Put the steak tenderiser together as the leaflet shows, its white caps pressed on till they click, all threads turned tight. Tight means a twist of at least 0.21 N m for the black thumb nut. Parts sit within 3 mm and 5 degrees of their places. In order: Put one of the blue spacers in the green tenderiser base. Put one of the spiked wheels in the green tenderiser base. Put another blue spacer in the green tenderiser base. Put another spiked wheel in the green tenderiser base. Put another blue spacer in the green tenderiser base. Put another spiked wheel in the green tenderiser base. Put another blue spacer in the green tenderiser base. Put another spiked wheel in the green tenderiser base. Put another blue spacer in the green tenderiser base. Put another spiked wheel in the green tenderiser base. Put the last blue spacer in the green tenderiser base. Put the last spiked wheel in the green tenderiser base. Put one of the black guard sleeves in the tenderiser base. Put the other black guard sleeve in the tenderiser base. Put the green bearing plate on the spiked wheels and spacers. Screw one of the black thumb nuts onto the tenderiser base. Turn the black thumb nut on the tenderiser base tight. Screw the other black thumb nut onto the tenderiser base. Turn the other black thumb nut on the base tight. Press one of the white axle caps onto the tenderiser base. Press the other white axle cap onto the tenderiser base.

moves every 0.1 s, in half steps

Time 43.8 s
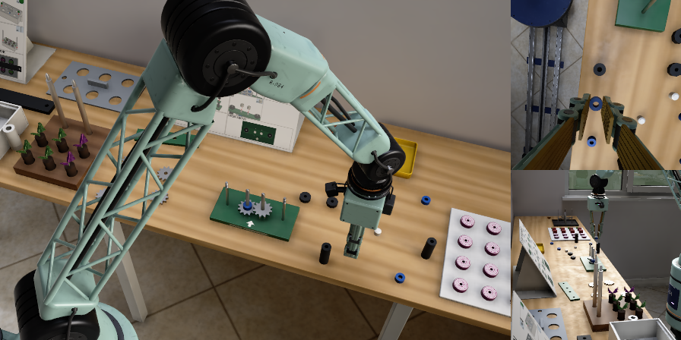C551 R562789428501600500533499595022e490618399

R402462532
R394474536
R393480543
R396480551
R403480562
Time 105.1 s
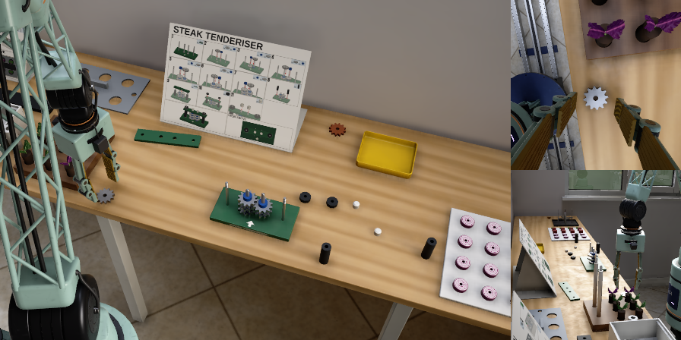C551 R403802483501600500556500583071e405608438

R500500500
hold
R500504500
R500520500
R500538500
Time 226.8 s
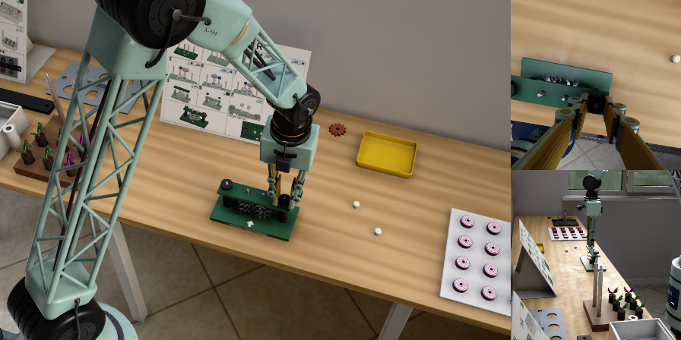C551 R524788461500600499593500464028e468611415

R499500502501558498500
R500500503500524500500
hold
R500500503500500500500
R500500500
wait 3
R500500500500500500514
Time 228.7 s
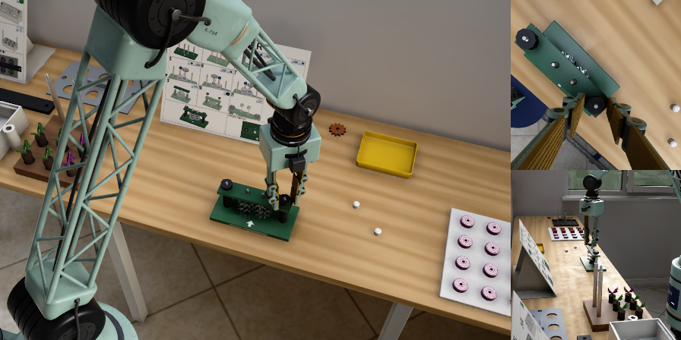C551 R524788461500600500593500538043e467611415

R499502502500418500500
R500502500500416500500
R501502498500416500500
R500502500500418500500
R500502500500418500500
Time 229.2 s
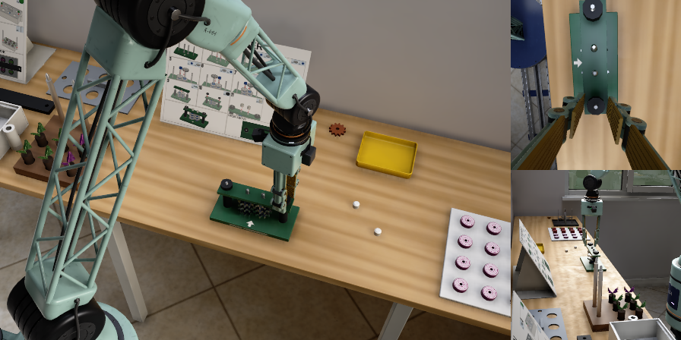C551 R524788461500600500541500591043e467611415

R500502500500418500500
R500502500501416498500
R500502500501416498500
R502502501501416498500
R502502501500418500500
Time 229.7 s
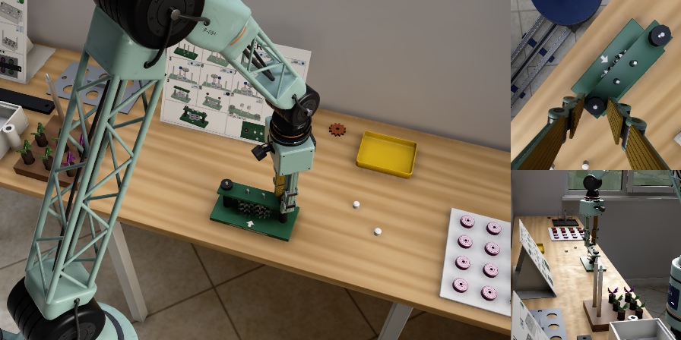C551 R524788461500600500468500595043e467611415

R500502500500418500500
R500502500500418500500
R502502501500416500500
R502502501500416500500
R500502500500416500500
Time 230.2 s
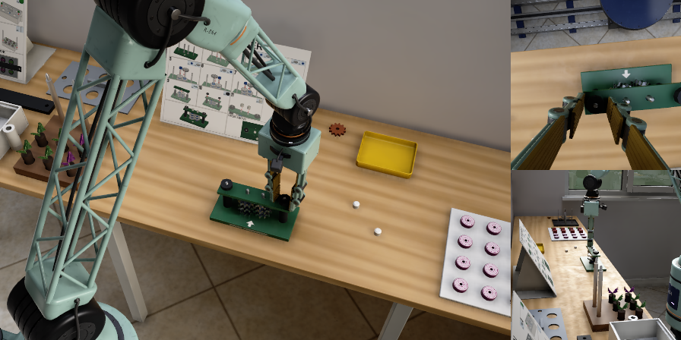C551 R524788461500600500415500553043e467611415

R498502499500418500500
R500502497500418500500
R501502498500418500500
R500502500500418500500
R500502503500418500500
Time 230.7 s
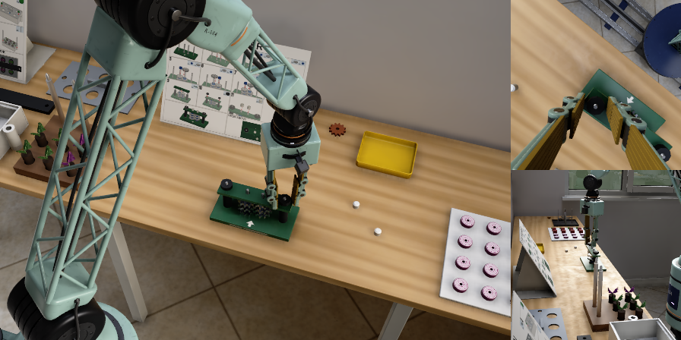C551 R524788461500600500402500481043e468611415

R499502502500416500500
R500502500500416500500
R499502502500422500500
R500502500500452500500
R500502500500482500500
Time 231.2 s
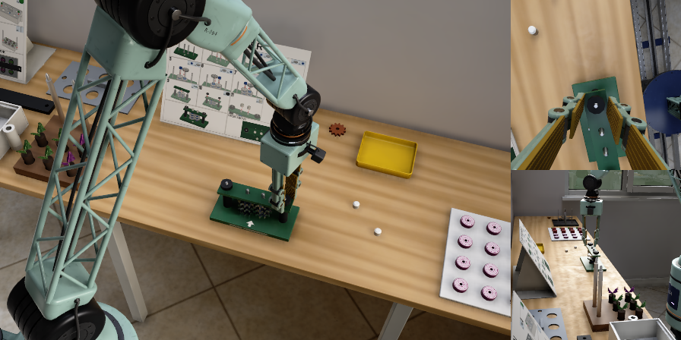C551 R524788461500600500440500420043e467611415

R500502500500498500500
hold
R499502502500500500490
R500502500500500500460
R500502500500502500460
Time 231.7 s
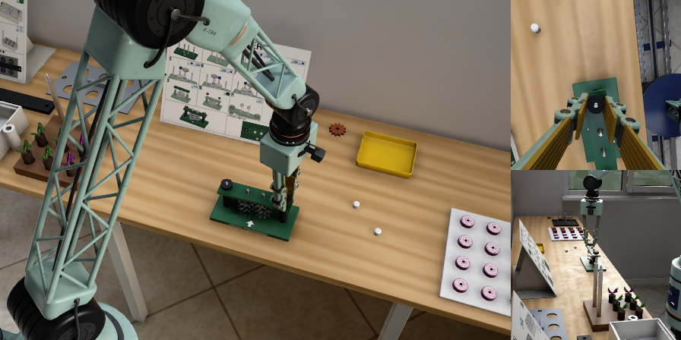C551 R524788461500600500442500419029e467611415

hold
R500500500500506500500
R500502500500534500500
R500502500500566500500
R500502500500582500500
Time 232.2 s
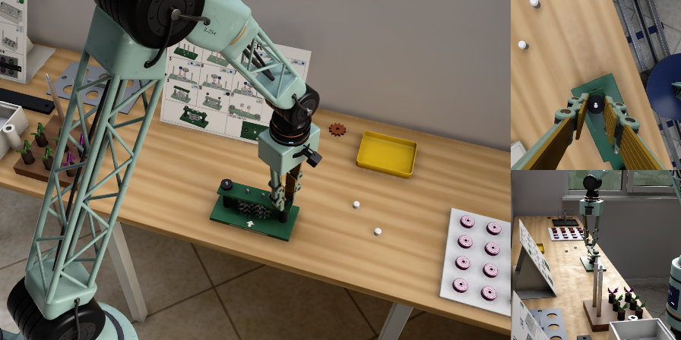C551 R524788461500600500419500441028e467611415

R500502500500584500500
R500502500500584500500
R498502499500586500500
R498502499500586500500
R498502499500586500500
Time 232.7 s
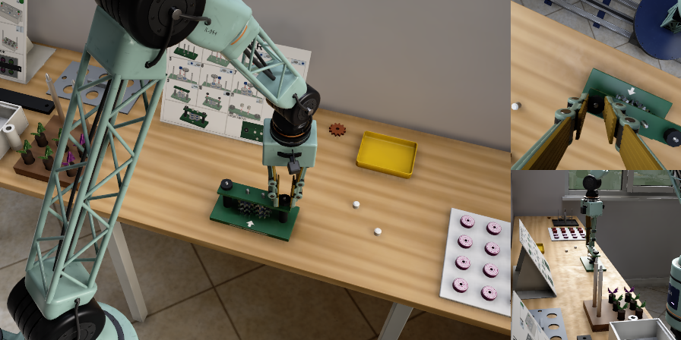C551 R524788461500600500401500513028e468611415

R498502499500584500500
R498502499500584500500
R498502499500586500500
R498502499500588500500
R497502500500586500500
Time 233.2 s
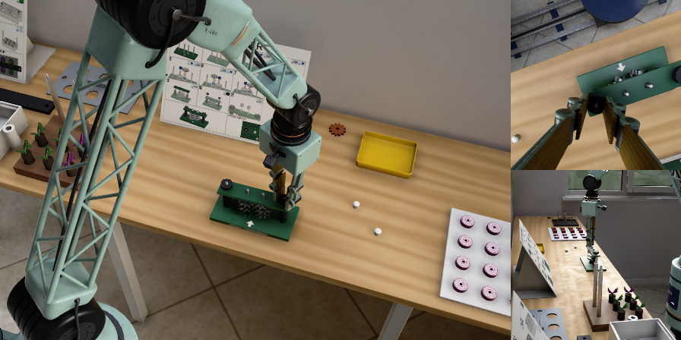C551 R525788461500600500437500577028e468611415

R497502500500586500500
R497502500500586500500
R497502500500586500500
R497502500500584500500
R497502500500584500500
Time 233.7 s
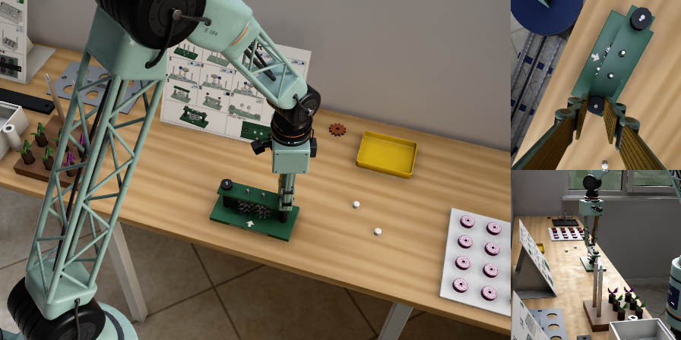C551 R525788461500600500508500600028e468611415

R497502500500586500500
R497502500500584500500
R496502502500580500500
R496502502500570500500
R496502502500558500500
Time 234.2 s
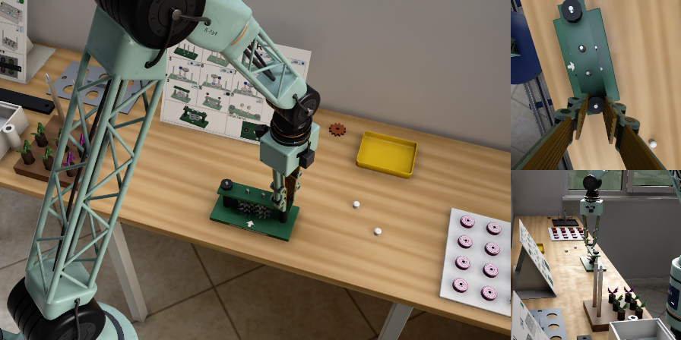C551 R524788461500600500565500576028e467611415

R499502502500544500500
R499502502500532500500
hold
hold
hold
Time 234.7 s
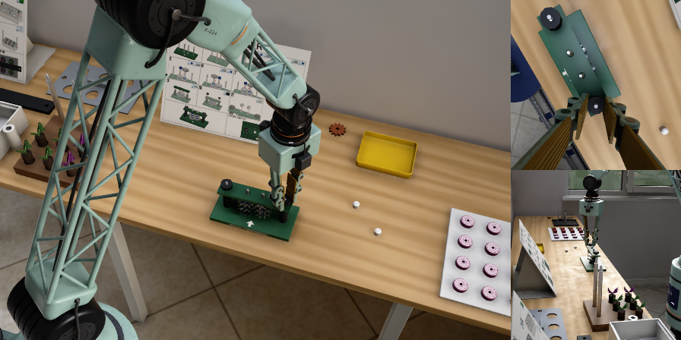C551 R524788461500600500580500560028e467611415

R497502503500514500500
R499502502500526500500
R499502502500532500500
R499502502500532500500
R499502502500534500500
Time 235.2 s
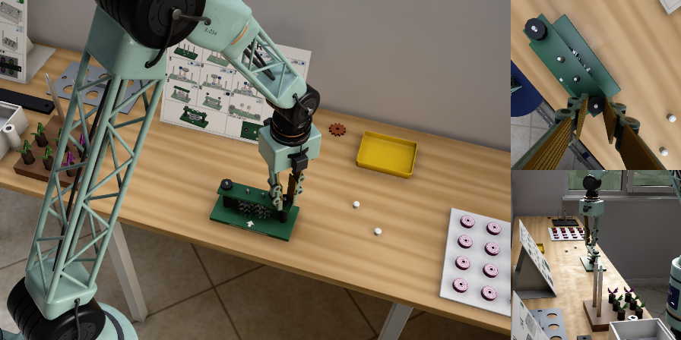C551 R524788461500600499591500541028e468611415

R499502502502534501500
R499502502502534501500
R499502502500532500500
R499502502500522500500
hold
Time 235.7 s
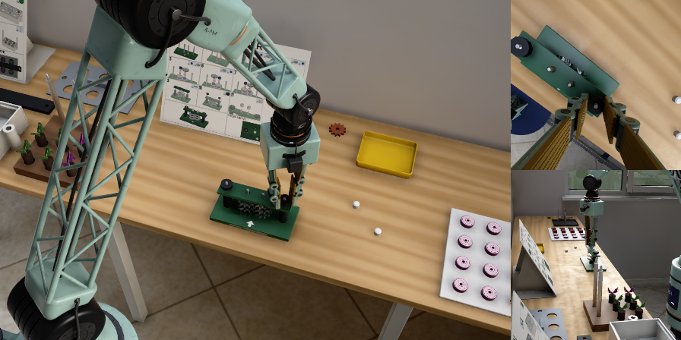C551 R524788461500600500598500521029e468611415

hold
hold
R499502502500510500500
R499502502500518500500
R499502502500522500500
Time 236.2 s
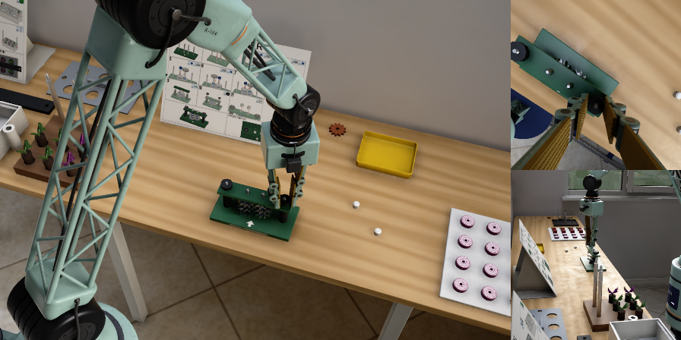C551 R524788461500600500599500515029e468611415

R499502502500522500500
hold
R499502502500508500500
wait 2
R500500500500500500500
hold
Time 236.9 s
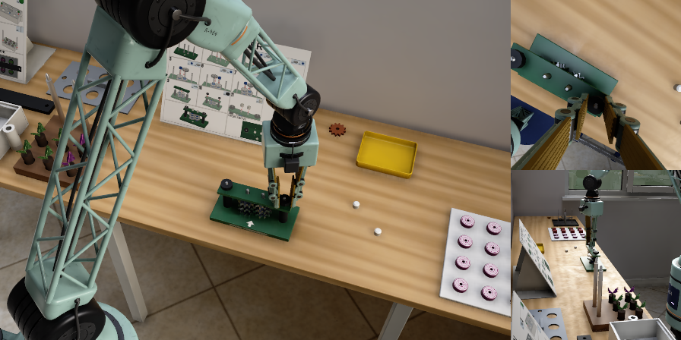C551 R524788461500600500600500506029e468611415

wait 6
R500500500500500500515
hold
hold
hold
hold
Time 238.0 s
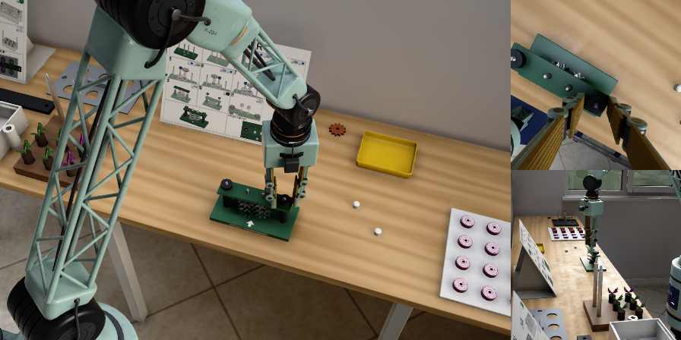C551 R524788461500600500600500506044e468611415

hold
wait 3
R500496500
R502470501500502500500
R505442504500500500500
R529434509500488500500
